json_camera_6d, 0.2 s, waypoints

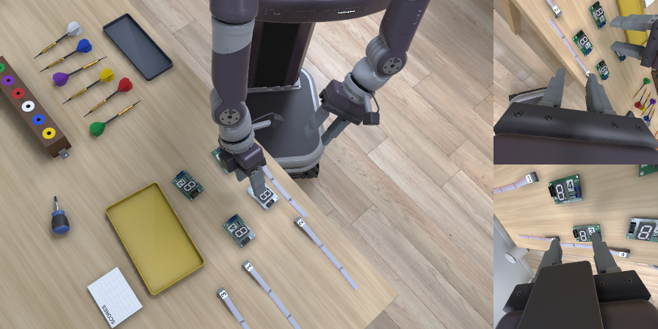R 9 38 1046, 20 66 72, -59 -50 63, 52. L 157 -67 1049, -50 65 57, -86 -34 -37, 37. Camera 1077, 7 -39 -92
{"right": {"position": [0.009, 0.038, 1.046], "rotation": [-0.779, 0.553, -0.295, -0.595, -0.504, 0.627], "gripper": 0.052}, "left": {"position": [0.157, -0.067, 1.049], "rotation": [0.042, 0.682, -0.730, -0.862, -0.344, -0.371], "gripper": 0.037}}

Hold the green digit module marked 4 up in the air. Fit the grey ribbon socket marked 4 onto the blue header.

{"right": {"position": [0.007, 0.058, 1.038], "rotation": [-0.930, 0.357, -0.086, -0.318, -0.664, 0.677], "gripper": 0.052}, "left": {"position": [0.125, -0.065, 1.059], "rotation": [0.127, 0.822, -0.555, -0.867, -0.180, -0.464], "gripper": 0.037}}
